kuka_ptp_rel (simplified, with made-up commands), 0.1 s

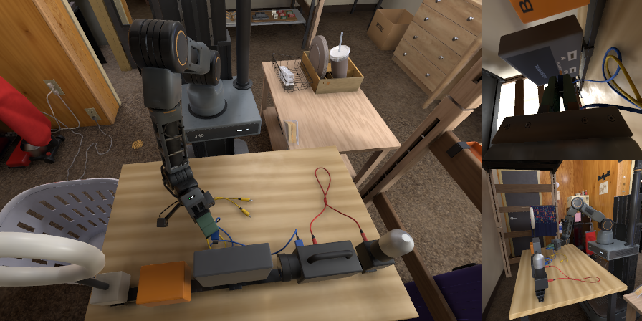R joints 18 46 121 -44 -73 -78, 576 -38 95, 91 40 -12, -13 -1 -99, 10. Torso joints 419. Base. Camera 785 2 667, -59 11 -80, 18 98 0

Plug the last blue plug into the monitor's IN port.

PTP_REL {A1 -0.09, A2 2.52, A3 -2.10, A4 -0.48, A5 -2.00, A6 -0.85}
GRIP(0.0)
